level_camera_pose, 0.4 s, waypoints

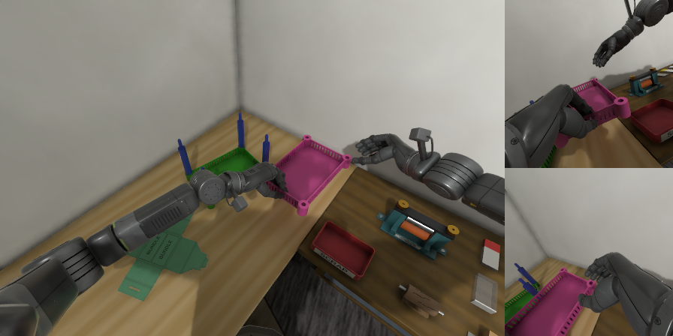R 292 464 471, -67 64 38, 45 -7 89, 37, tips 15 20 124, 21 72 126, 4 73 125, -13 73 121, -28 75 109. L 83 550 406, 61 79 3, -60 49 -63, 2, tips 16 -34 125, 20 -52 126, 4 -50 123, -12 -47 122, -28 -49 110. Base. Head 8 48. Camera 694, 0 74 67, 100 0 0
R573616368433564538545493589037t500500500i500500500m500500500r500500500l500500500 L521637351561579503440549437002t500500500i500500500m500500500r500500500l500500500 B500500500 E500500

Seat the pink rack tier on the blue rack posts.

R578612362433564538544493589038 L520621351562578500436550442000t502479492i500509496
